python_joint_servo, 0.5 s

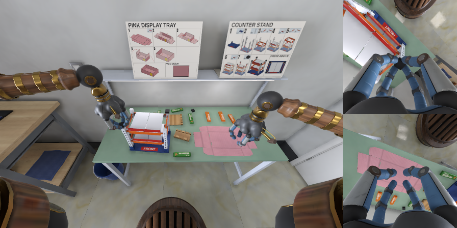R joints 84 90 -94 133 87 -87 -16, 476 -398 187, 0 0 -100, 42 91 0, 32, tips 0 -26 179, 26 0 179, 0 26 179, -26 0 179. L joints 70 102 -87 131 103 -79 56, 513 275 278, 1 -9 -100, -100 7 -2, 22, tips 0 21 178, 21 1 178, 0 -21 178, -21 1 178. Torso joints 320. Base. Head 0 46. Camera 116 -1 766, 70 0 -72, 0 -100 0
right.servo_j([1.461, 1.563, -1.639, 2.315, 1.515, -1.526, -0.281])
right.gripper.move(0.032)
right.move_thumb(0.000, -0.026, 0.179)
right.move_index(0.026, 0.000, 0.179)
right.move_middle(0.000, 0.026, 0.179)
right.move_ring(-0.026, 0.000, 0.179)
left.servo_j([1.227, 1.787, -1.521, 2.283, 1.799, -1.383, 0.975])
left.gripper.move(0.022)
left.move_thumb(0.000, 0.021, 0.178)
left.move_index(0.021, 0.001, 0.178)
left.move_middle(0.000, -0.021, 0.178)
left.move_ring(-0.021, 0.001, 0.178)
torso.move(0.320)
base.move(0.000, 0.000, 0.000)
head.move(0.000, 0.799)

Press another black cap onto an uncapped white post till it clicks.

right.move_ring(-0.025, 0.000, 0.179)
left.servo_j([1.225, 1.768, -1.551, 2.294, 1.757, -1.368, 0.986])
left.gripper.move(0.006)
left.move_thumb(-0.001, 0.009, 0.171)
left.move_index(0.007, 0.001, 0.171)
left.move_middle(-0.002, -0.004, 0.169)
left.move_ring(-0.006, 0.002, 0.170)
